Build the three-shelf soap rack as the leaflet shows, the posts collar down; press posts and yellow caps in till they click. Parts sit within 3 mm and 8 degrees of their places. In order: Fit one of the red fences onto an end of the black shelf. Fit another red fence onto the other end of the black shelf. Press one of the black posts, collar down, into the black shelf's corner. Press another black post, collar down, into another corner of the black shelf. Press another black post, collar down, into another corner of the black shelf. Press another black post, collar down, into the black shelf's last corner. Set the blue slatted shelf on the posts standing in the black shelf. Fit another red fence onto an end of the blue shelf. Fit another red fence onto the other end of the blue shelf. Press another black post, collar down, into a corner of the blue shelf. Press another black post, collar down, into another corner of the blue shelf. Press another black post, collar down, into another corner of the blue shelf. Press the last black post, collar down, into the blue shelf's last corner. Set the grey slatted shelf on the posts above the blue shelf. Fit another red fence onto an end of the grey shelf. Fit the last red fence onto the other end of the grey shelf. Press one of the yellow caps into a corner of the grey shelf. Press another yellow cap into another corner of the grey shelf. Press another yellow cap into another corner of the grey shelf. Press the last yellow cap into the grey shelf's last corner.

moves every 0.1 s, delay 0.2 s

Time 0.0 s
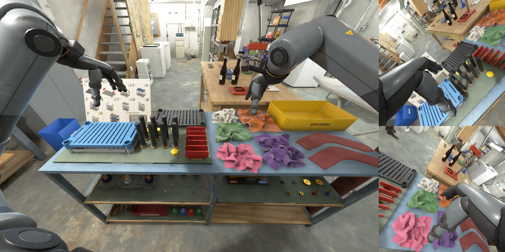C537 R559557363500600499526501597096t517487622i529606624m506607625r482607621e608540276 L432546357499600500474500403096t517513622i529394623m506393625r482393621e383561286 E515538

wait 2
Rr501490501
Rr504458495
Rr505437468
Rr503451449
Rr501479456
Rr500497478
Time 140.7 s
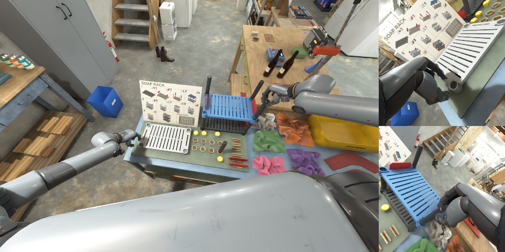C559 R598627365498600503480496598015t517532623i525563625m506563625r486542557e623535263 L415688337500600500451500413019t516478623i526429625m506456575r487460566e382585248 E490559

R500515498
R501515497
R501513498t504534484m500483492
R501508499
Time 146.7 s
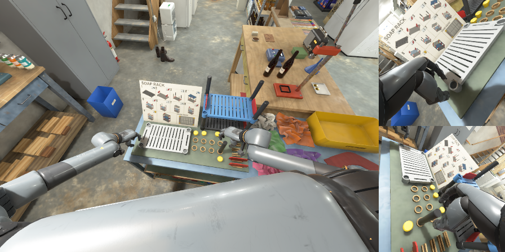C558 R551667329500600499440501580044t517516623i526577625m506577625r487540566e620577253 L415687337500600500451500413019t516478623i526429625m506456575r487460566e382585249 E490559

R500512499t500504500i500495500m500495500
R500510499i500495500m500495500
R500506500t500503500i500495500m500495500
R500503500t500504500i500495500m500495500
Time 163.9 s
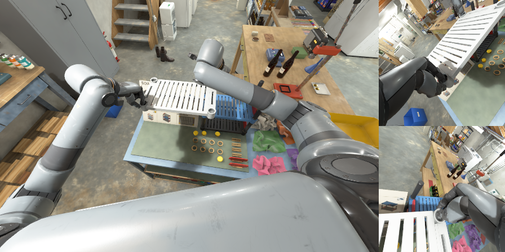C559 R536608382499600499569502573000t517542623i524554625m506554624r486543557e589580308 L451608348499600500452499412000t516458622i524446624m506455563r487458557e398600259 E490559

R551498517e523490486 L550498517
R550499518e521489487 L550499517
R550499518 L550501517
R550500517 L550501518
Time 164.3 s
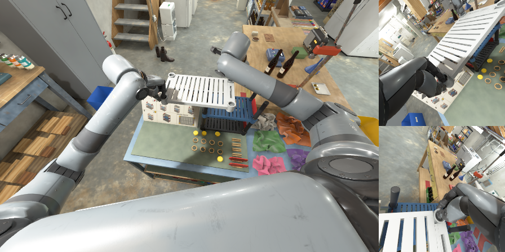C559 R558607390499600499568501573000t517541623i524554625m506554624r486543557e599575303 L473607356499600500452499412000t516458622i524446624m506455563r487458557e409599274 E490559

R550500517501500500500 L550501518500500499500
R549500517 L550501517
R549500517e508491495 L550502517t509470484i498532480
R549500516e506490497 L550501516e533484523
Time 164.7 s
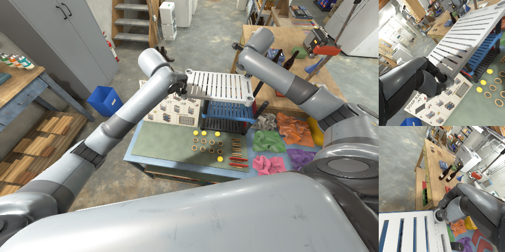C559 R580607398499600499568501573000t517542623i524554625m506554624r486543557e605571298 L495608364500600499453499412000t516458622i524446624m506455563r487458557e423596286 E490559

R547500516e504492499 L548501516501500500500e524474526
R540502514e501495501 L541503514e516470525
R530504511 L531504512e511474519
R516505506 L517505507e505483511
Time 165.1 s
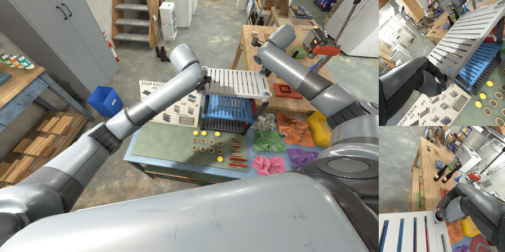C559 R601609405499600500568501573000t517542623i524554625m506554624r486543557e606568298 L515609371499600500453499412000t516458622i524447624m506455563r487458557e434586297 E490559

R505505501 L505506502e499492504
R500504499 L500505499500500499500e497495502
R499502498 L499503499e497495502
Le498497501
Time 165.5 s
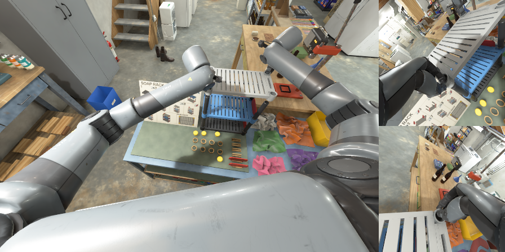C559 R606611407499600500568501573000t517542623i524554625m506554624r486543557e605569299 L520612373499600500453499412000t516458622i524447624m506455563r487458557e436580300 E490559

hold
hold
R499502499501500500500 L500503499501500500500
R498505498 L499506498
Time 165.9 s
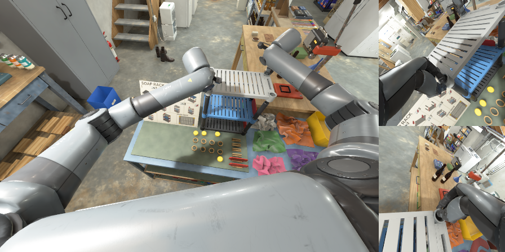C559 R606612407499600500569500573000t517542623i524554625m506554624r486543557e605569298 L520613373499600500453500412000t516458622i524447624m506455563r487458557e435580300 E490559

R498506498502500500500 L499507497502500500500
R498507499502499501500 L500508497
R499508499 L500509498
R499508499 L500508499t510469483i498531480
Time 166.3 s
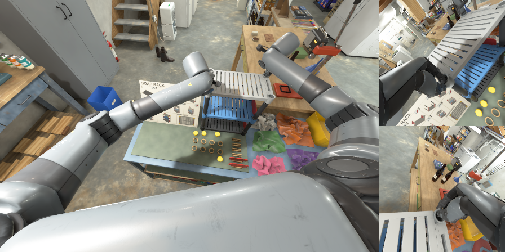C559 R606615407499600502568499573000t517542623i524554625m506554624r486543557e606570297 L520616373499600502453501412000t516458623i524447624m506455563r487458557e435582299 E490559

R499507499 L500508500
R499507499 L500507500
R499506499 L500506499
R499505499 L500505499
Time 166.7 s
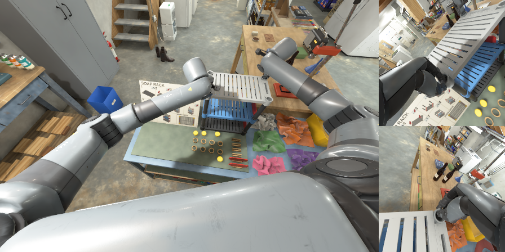C559 R606619407498600503568499573000t517542623i524554625m506554624r486543557e606572297 L520620373499600502453501412000t516459623i524447624m506455563r487458557e435583298 E490559

R499503499 L500503499
hold
hold
Rt505525488i499485493m500489494 Lt508476488i498524486
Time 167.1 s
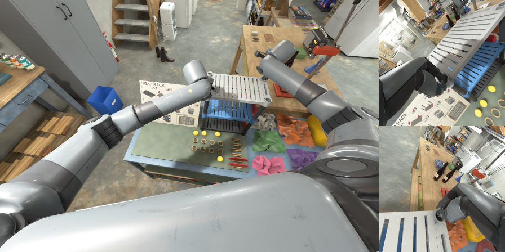C558 R606620407498600503568499573000t517542623i524554625m506554624r486543557e605573297 L520621373499600502453502412000t516458623i524447624m506455563r487458557e435584299 E490559

R500500500t502509497i500495498m500496498 L500501499t502491497i499509496
Rt500499500i500501500m500501500 L500500499t500501500i500499500
R500498500t500499500i500501500m500501500 L500499500t500501500i500499500
R500493499t500499500i500501500m500501500 L500494500t501501500i500499500
R500487499t500498500i500502500m500502500 L499488500t501502500i500498500
R502479495t500494500i500505500m500505500r500499501 L495481500t501506500i501494500m500500502r500501501
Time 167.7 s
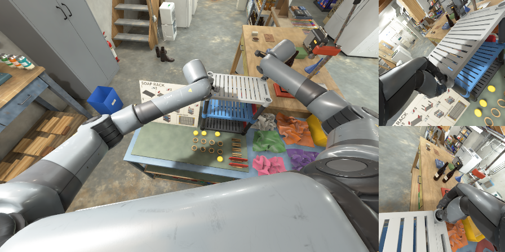C559 R606618407498600503568499573002t516539623i524557625m506557624r486543557e606572297 L520619373499600502453501412000t516462623i524444624m506455563r487458557e435583298 E490559

R504476488t500488500i501510500m500511500r500499505 L489479501t501513500i501488500m500501506r500501505
R510481475500498500500t500489500i501509500m500509500r500499505 L477485503t500515501i501486501m500500506r500502506e482494501
R514489463500495500500r500499505e529480463 L464493505i501491501m500500506r500501506e473497496
R515495453500494500500r500499505 L454497507m500500505r500500505e468500491
